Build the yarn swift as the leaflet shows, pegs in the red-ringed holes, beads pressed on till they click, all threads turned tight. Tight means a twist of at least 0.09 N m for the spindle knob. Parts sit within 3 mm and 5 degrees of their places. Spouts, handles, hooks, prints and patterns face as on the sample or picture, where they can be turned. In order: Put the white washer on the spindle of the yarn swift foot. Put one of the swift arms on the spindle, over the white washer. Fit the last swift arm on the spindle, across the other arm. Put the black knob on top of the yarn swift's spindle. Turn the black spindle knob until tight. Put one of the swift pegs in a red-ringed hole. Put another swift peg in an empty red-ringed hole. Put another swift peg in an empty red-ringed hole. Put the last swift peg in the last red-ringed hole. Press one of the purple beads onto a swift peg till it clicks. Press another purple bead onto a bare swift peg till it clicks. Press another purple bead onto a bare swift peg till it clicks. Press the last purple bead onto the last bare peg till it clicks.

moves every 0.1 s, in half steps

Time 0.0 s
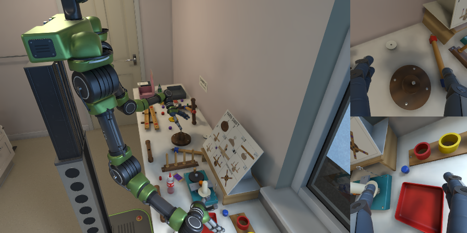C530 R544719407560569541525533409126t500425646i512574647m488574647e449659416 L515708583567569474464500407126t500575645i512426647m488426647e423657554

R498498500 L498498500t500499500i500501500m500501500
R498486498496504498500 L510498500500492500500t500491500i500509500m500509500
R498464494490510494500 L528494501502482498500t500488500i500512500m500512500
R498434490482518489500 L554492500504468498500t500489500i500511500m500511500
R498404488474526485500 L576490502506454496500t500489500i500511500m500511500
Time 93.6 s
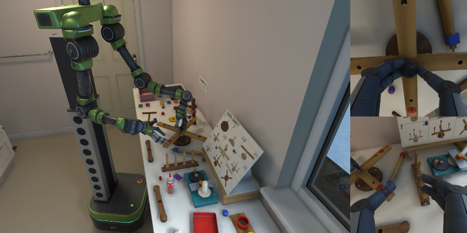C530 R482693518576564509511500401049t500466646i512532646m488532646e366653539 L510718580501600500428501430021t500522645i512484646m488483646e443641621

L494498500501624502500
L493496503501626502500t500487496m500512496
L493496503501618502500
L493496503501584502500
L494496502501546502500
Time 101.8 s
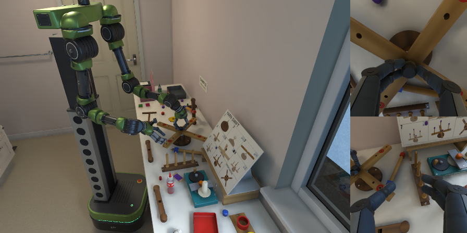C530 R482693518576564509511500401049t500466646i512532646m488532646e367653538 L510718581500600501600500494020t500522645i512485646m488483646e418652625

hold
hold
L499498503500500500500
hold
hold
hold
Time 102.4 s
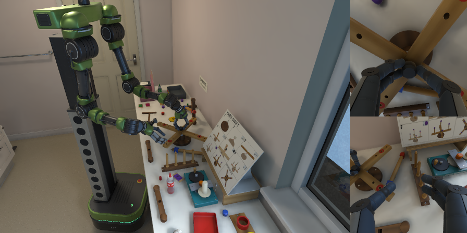C530 R482693518576564509511500401049t500466646i512532646m488532646e367653538 L510718581499600501600501493020t500522645i512485646m488484646e418652625

L499498503497494499500t500489497i500510497m500510497
L500496504497488497500t500495499i500504499m500504499
L500496504497470497500t500501500i500499500m500499500
L500498504497448499500t500502500i500498500m500498500
L500498504499416498500t500503500i500497500m500497500
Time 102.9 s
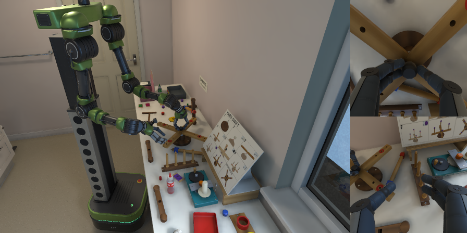C530 R482693518576564509511500401049t500466646i512532646m488532646e367653538 L509718581499600500599501513024t500524645i512484646m488481646e419651624

L499498503499388498500t500503500i500496500m500497500
L500496500499372498500m500497500
L500496500501366497500t500500499
L500496500501364497500t500499500i500495500m500497500
L500496500502364499500
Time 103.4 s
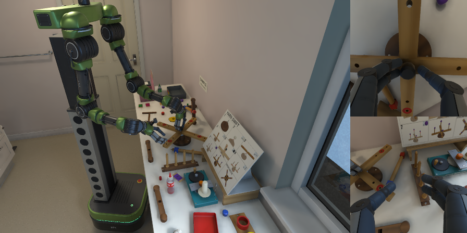C530 R482693518576564509511500401049t500466646i512532646m488532646e367653538 L509718581500600499550500586030t500525645i512479646m488477646e429646615

L498496501500364500500
L498496501501364502500i500498500m500499500
L496496501501362502500m500499500
L498496501501362502500t500501500
L496496501501364502500i500499500m500499500
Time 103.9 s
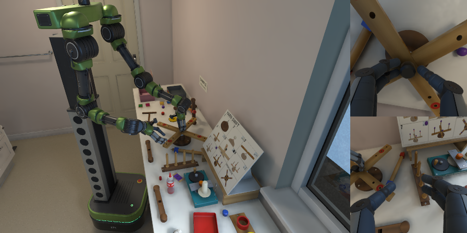C530 R482693518576564509511500401049t500466646i512532646m488532646e367653538 L509718580501600499455501589032t500525645i512476646m488476646e445636608

L496496501501364502500
L497496503501364502500
L499498503501364502500
L499498503500364500500
L499498503500364500500
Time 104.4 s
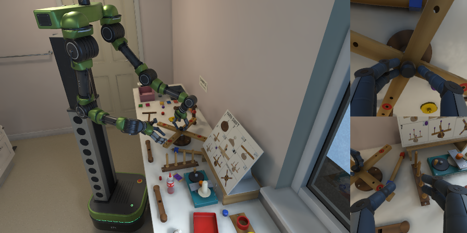C530 R482693518576564509511500401049t500466646i512532646m488532646e366653539 L509718580501600500401501513034t500526645i512475646m488475646e453631611

L497498503498362501500
L498498501498362501500
L498498501498364501500
L498498501498364501500
L498498501498364501500
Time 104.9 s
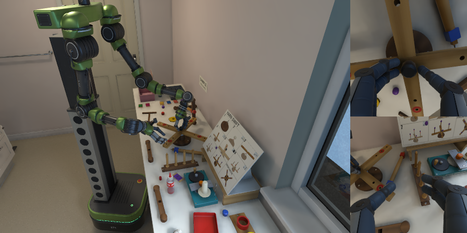C530 R482693518576564509511500401049t500466646i512532646m488532646e366653539 L510718580501600501435501424034t500526645i512475646m488475646e443641621

L496498501496364501500
L496498501498364501500
L496498501497364499500
L498498501499364498500
L498498501499364498500
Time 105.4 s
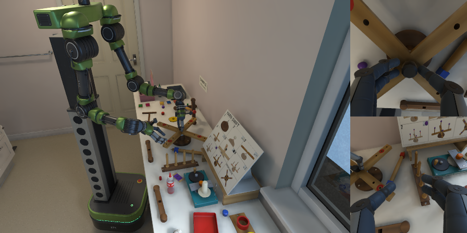C530 R482693518576564509511500401049t500466646i512532646m488532646e367653538 L510718581499600501527501404034t500526645i512475646m488475646e426649627

L498498501497368499500
L498498501497374497500
L499496498497406497500
L501496497499446496500
hold
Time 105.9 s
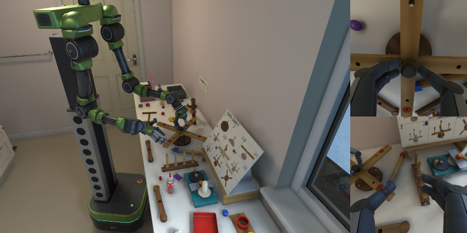C530 R482693518576564509511500401049t500466646i512532646m488532646e367653538 L510718581500600500583500444034t500526645i512475646m488475646e418652627

hold
hold
hold
L496500501500502500500t500495500i500505500m500505500
hold
L496500501500506500500
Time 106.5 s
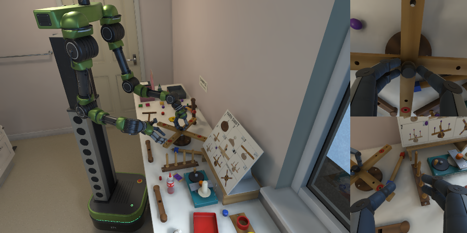C530 R482693518576564509511500401049t500466646i512532646m488532646e367653538 L510718581500600500583500444028t500523645i512478646m488478647e417652627

L498498501500510500500t500495500i500505500m500505500
L498498501500524500500t500501500i500504500m500505500
L498498501500540500500t500501500i500505500m500505500
L496500501500570500500i500505500m500499500
L497500499500600500500i500505500m500499500
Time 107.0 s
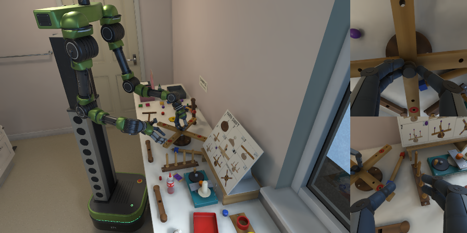C530 R482693518576564509511500401049t500466646i512532646m488532646e367653538 L510718581500600500569500428024t500524646i512484647m488482647e419652628

L497500499500622500500t500496499i500501500m500503499
L499498498498632501500t500490497i500503499m500508498
L499498496498636501500t500488496i500504497m500509497
L497498499498638501500t500488496i500506497m500508497
L496498500498638501500t500488496i500508497m500509497
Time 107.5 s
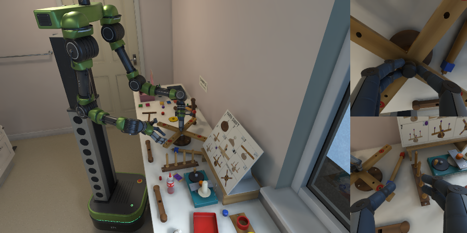C530 R482693518576564509511500401049t500466646i512532646m488532646e367653538 L510718580500600501484501401021t500522645i512484646m488483646e432647625

L496496500498638501500t500487496i500509497m500510497
L494496500498638501500t500486495i500511496m500511496
L494496500501638502500
L494496500501638502500m500512496
L494496502501636502500
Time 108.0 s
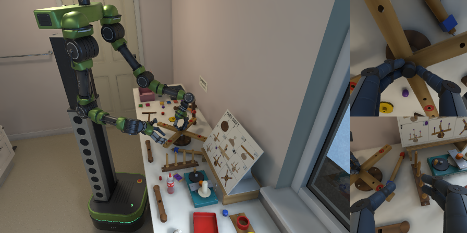C530 R482693518576564509511500401049t500466646i512532646m488532646e366653539 L510718580501600500408501460020t500521645i512484646m488483646e448637617

L493496503501636502500
L493496503501636502500
L493496505501638502500
L493496505503638501500
L495498504503638501500
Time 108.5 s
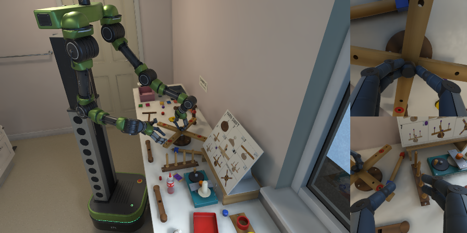C530 R482693518576564509511500401049t500466646i512532646m488532646e366653539 L510718580501600499416501554020t500520644i512484646m488483647e452631609

L495498504502638499500
L496498506502638499500
L496498506502638499500
L496498506502638499500
L498498505502638499500
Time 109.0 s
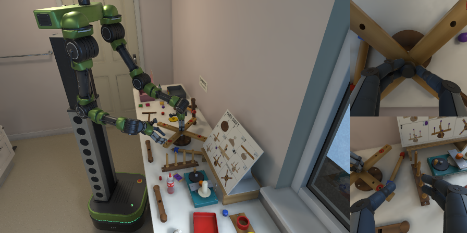C530 R482693518576564509511500401049t500466646i512532646m488532646e366653539 L510718580500600499499501600020t500520644i512484646m488483647e440639609

L498498505501638497500
L498498505501638497500
L498498505499638498500
L498498505499638498500
L500498504499638496500
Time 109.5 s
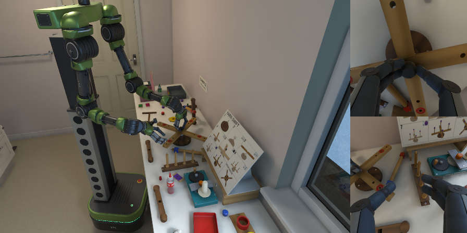C530 R482693518576564509511500401049t500466646i512532646m488532646e366653539 L510718581498600500583501556020t500521644i512484646m488483647e425649618

L499498503499634496500
L500496504498598494500
L500496504498556494500
hold
hold
